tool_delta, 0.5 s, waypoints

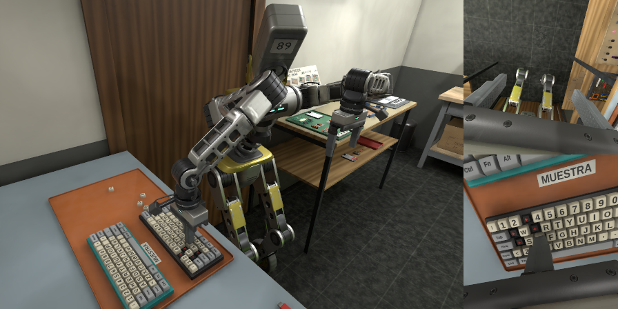R -93 567 560, 0 100 0, -67 0 75, 0. L 359 375 768, 0 100 0, -82 0 -58, 110. Base. Camera 619, 2 47 88, 100 -4 0

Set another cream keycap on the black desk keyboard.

R499521492500500514528 L500500500 B500500500
